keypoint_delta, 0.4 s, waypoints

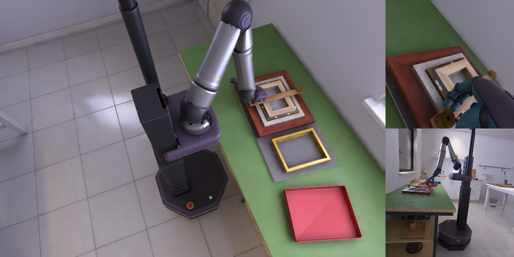R 272 1070 688, -1 100 0, 73 0 69, 35, tips 15 21 125, 24 72 125, 6 72 125, -10 40 65, -21 39 59. Base. Camera 1989, -4 90 44, 100 4 0

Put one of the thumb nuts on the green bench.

R500500498481500542520500453t500499500i500500500m500500500r500500500l500500500 B499500500
